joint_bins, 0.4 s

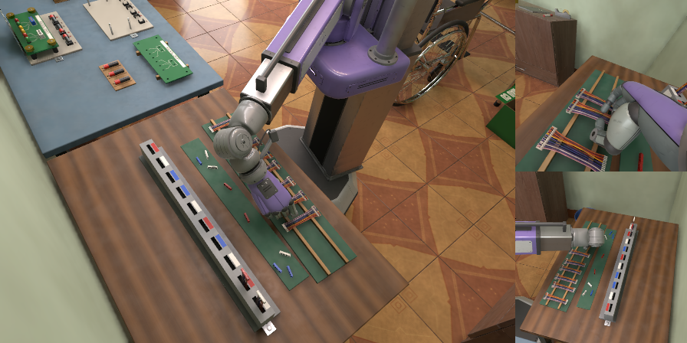R joints -37 81 99 43 -82 -61, 405 440 831, -37 -5 -93, -14 99 0, 0, tips 18 34 104, 18 62 104, 7 34 81, -9 30 74, -18 32 66. Torso joints 607. Base. Camera 707 788 1593, -30 -50 -81, -90 43 7

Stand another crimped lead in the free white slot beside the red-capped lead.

120 148 107 104 154 116 0 128 128 128 128 128 128 128 128 128 128 128 128 128 128 128 128 128 128 128
